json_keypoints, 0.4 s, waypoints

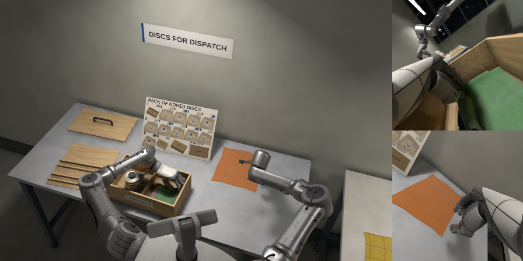R 787 -107 144, 0 0 -100, 100 7 0, 34, tips 14 26 134, 25 76 136, 6 76 136, -12 76 131. L 607 248 56, -6 -42 -91, 2 91 -42, 19, tips 16 -32 134, 25 -69 136, 7 -67 135, -11 -68 131. Base. Camera -464 -180 1539, 70 22 -68, 32 -95 2
{"right": {"points": [786.2, -106.5, 263.7, 760.0, -108.6, 143.6, 813.5, -105.1, 143.8], "thumb": [14.5, 25.9, 134.2], "index": [24.8, 75.7, 135.7], "middle": [6.3, 75.7, 135.6], "ring": [-11.6, 75.8, 131.3]}, "left": {"points": [614.3, 299.0, 165.1, 607.7, 266.1, 48.2, 606.9, 230.8, 64.7], "thumb": [15.6, -32.4, 134.1], "index": [25.5, -68.6, 136.5], "middle": [6.7, -66.5, 135.0], "ring": [-11.3, -68.4, 131.4]}, "base": [0.0, 0.0, 0.000]}

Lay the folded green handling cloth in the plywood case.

{"right": {"points": [786.2, -106.4, 263.7, 760.0, -108.5, 143.6, 813.5, -105.0, 143.8], "thumb": [14.8, 25.8, 134.2], "index": [24.8, 75.8, 135.6], "middle": [6.3, 75.7, 135.5], "ring": [-11.6, 75.9, 131.2]}, "left": {"points": [616.8, 302.0, 176.0, 610.2, 272.2, 57.8, 609.2, 231.8, 76.4], "thumb": [15.1, -29.7, 134.3], "index": [24.5, -70.2, 135.4], "middle": [6.6, -71.3, 134.9], "ring": [-11.3, -71.1, 131.4]}, "base": [0.1, -0.2, 0.000]}
